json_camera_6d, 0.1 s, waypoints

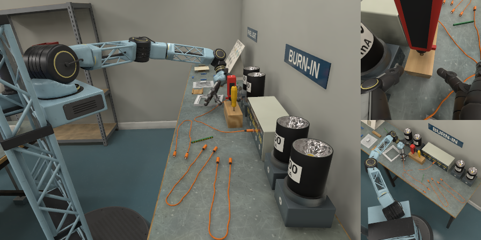R 269 -111 1283, 17 93 -31, -98 18 -2, 81, tips 0 -54 175, 30 125 157, 0 51 178, -30 125 157. Base. Camera 547, -8 -90 -43
{"arm": {"position": [0.269, -0.111, 1.283], "rotation": [-0.036, -0.313, -0.949, -0.984, 0.176, -0.021], "gripper": 0.081, "thumb": [0.000, -0.054, 0.175], "index": [0.030, 0.125, 0.157], "middle": [0.000, 0.051, 0.178], "ring": [-0.030, 0.125, 0.157]}, "base": [0.000, 0.000, 0.000]}

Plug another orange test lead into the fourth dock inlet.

{"arm": {"position": [0.272, -0.100, 1.278], "rotation": [-0.039, -0.312, -0.949, -0.984, 0.175, -0.017], "gripper": 0.081, "thumb": [0.000, -0.054, 0.175], "index": [0.030, 0.125, 0.157], "middle": [0.000, 0.051, 0.178], "ring": [-0.030, 0.124, 0.157]}, "base": [0.000, 0.000, 0.000]}
